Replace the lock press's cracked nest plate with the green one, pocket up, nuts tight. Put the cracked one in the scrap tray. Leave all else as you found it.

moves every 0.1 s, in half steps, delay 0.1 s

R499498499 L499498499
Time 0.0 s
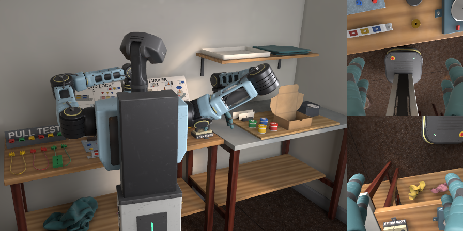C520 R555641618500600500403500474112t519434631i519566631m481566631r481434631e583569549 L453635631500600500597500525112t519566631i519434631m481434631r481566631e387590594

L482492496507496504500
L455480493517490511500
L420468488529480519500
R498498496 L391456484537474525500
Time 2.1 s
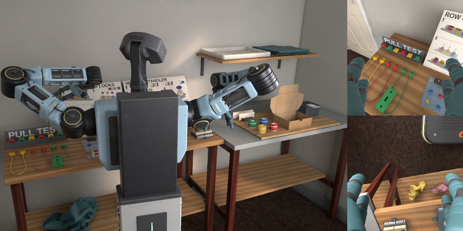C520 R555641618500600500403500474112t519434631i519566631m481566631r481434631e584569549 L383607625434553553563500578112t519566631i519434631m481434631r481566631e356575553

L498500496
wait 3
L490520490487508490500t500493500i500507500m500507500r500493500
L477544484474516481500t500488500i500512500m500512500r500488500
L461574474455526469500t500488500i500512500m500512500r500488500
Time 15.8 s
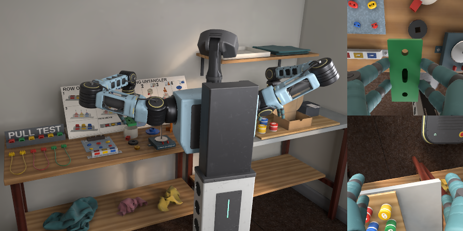C520 R629641656500600500403500474112t519434631i519566631m481566631r481434631e658569587 L451648655501600500590499543038t519527630i519473631m481473631r481527631e422595584

B514431500
B514434500
B514438500
B513442500
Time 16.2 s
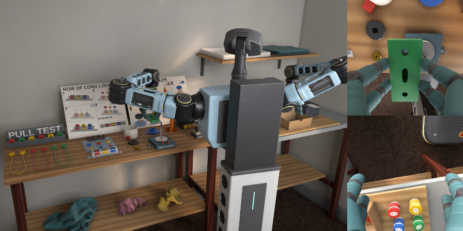C520 R656641670500600500403500474112t519434631i519566631m481566631r481434631e685569601 L478648668500600500590500543038t519527630i519473631m481473631r481527631e449595597

L497500497 B512446500
B510451500
B509457500
B507463500
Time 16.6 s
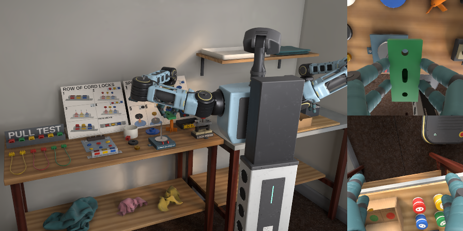C520 R678641681500600500403500474112t519434631i519566631m481566631r481434631e706569611 L499648679500600500590500543038t519527630i519473631m481473631r481527631e470595608

B506470500
B505477500
B504485500
B502492500
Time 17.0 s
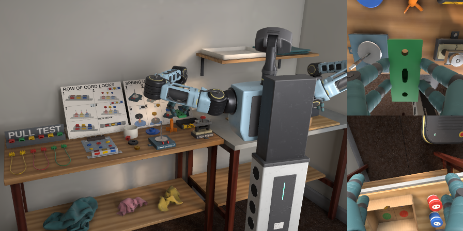C520 R690641686499600500403500474112t519434631i519566631m481566631r481434631e719569617 L511648685500600500590500543038t519527630i519473631m481473631r481527631e482595614

hold
hold
hold
hold
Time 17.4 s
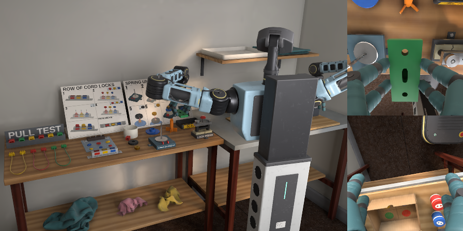C520 R691641687500600500403500474112t519434631i519566631m481566631r481434631e720569618 L513648686501600500590499543038t519527630i519473631m481473631r481527631e484595615

hold
L504522498
L504548498
L507580498
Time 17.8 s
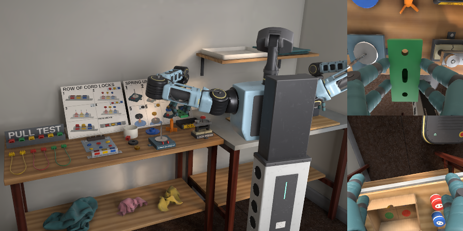C520 R691641687500600500403500474112t519434631i519566631m481566631r481434631e720569618 L513648686501600500590499543038t519527630i519473631m481473631r481527631e484595615

L508602500500502500500
L511614497
L511618497
L508610497e505520524
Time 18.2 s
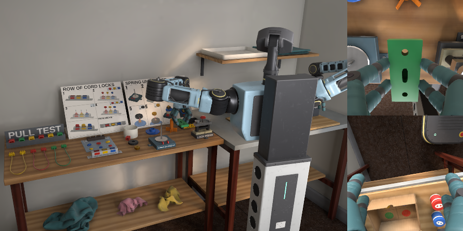C520 R691641687500600500403500474112t519434631i519566631m481566631r481434631e720569618 L514664686501600500591500542038t519527630i519473631m481473631r481527631e484599617

L504598498e503520520
L503574497501500501500e503516517
L500552497e502516510
L500528497e502506507
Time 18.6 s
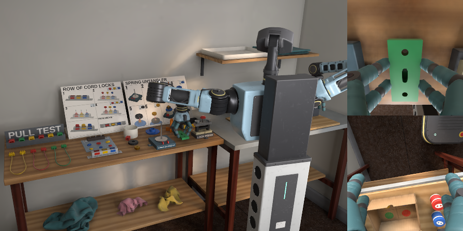C520 R691641687500600500403500474112t519434631i519566631m481566631r481434631e720569618 L515681686500600499591500542038t519527630i519473631m481473631r481527631e484603620

hold
hold
hold
hold
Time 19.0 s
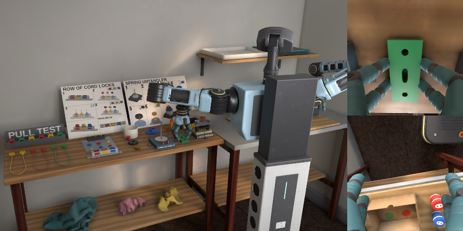C520 R691641687500600500403500474112t519434631i519566631m481566631r481434631e720569619 L515685686500600500591500542038t519527630i519473631m481473631r481527631e485603621

L500500500
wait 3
Lt500489497i500518494m500519494r500482495
L500500497t500498500i500503500m500503500r500497500
Lt500502500i500498500m500498500r500502500
Lt500504500i500496500m500496500r500504500
Lt500508500i500492500m500492500r500508500
Lt500522500i500478500m500478500r500522500
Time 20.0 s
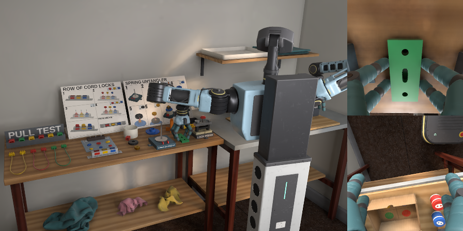C520 R691641687500600500403500474112t519434631i519566631m481566631r481434631e721569619 L515684686500600500591500542043t519529631i519470631m481471631r481529631e485603621

Lt500527500i500465498m500465498r500535498
Lt500521500i500465496m500465496r500535496
L499500499t500510500i500482498m500476497r500522497
Li500499500m500475495r500502500
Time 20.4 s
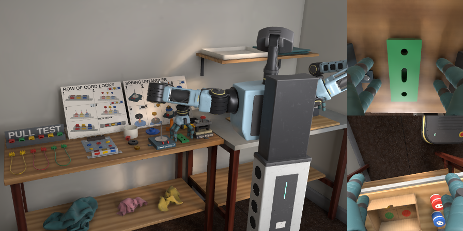C520 R692641687500600500403500474112t519434631i519566631m481566631r481434631e721569619 L516684687500600500591500542098t519555631i519441631m481453632r481559630e485603622

Li500507502m500475493r500494502
Lm500473492r500493502
L491496495m500472491
L491478495m500470490
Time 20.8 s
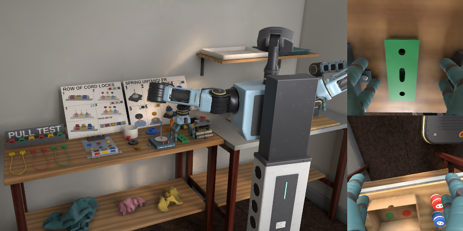C520 R692641687500600500403500475112t519434631i519566631m481566631r481434631e721569618 L516684687500600500591500542102t519558631i519440631m481452633r481560631e485603622

L491454495m500468489r500499500
L494428494m500476491
L500402497m500499499
L503380500m500509503
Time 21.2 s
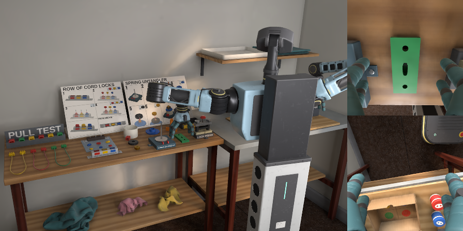C520 R691641687500600500403500474112t519434631i519566631m481566631r481434631e720569619 L515678686500600500591500542101t519558631i519441631m481429627r481558631e484602619

L519374507500498500500m500514505
L551388521500492500500e516456535
L586416538499486499500m500506502e528452566
L613450550499480499500
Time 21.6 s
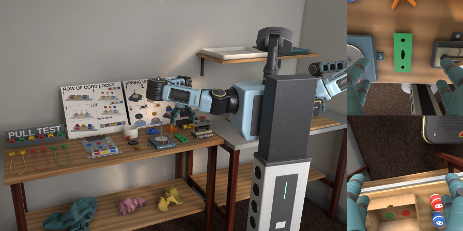C520 R691641687500600500403500474112t519434631i519566631m481566631r481434631e720569619 L518659687500600501590500544101t519558631i519441631m481439630r481558631e484597618

L624480555499478499500
L623504554500478500500m500501500
L603520543501482499500
L566530527
